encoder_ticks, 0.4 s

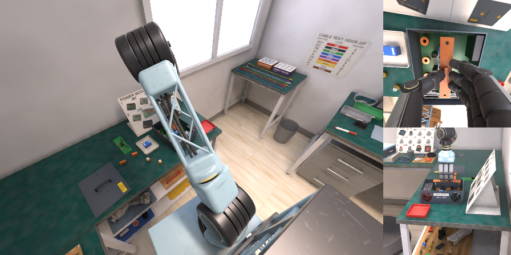R joints -9 39 -26 102 21 43 50, 721 -133 134, 0 -4 -100, 22 -98 4, 7, tips 0 -17 175, 30 13 179, 0 14 178, -30 14 178. Torso joints 480. Camera 8 158 862, 57 -38 -73, -55 -84 0
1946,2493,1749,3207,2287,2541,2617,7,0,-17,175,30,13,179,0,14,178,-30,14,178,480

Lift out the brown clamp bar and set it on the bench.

1865,2446,1741,3285,2277,2510,2678,0,0,6,164,30,0,173,0,1,173,-30,1,173,480
